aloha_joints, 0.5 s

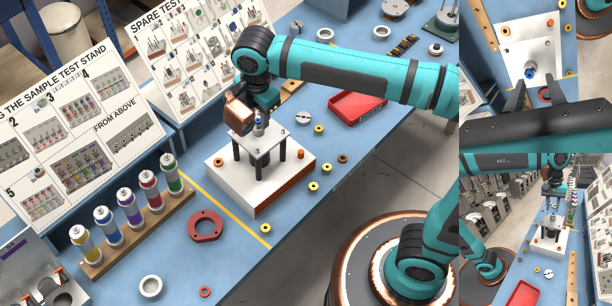R joints -9 -10 100 0 90 -65, 545 77 255, 0 0 -100, -96 28 0, 38. Camera 134 782 1216, 35 -49 -80, -86 -50 -7
[-0.158, -0.176, 1.743, -0.003, 1.572, -1.134, 0.34]

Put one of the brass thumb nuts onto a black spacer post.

[-0.370, -0.233, 1.844, 0.001, 1.524, -1.357, 0.34]
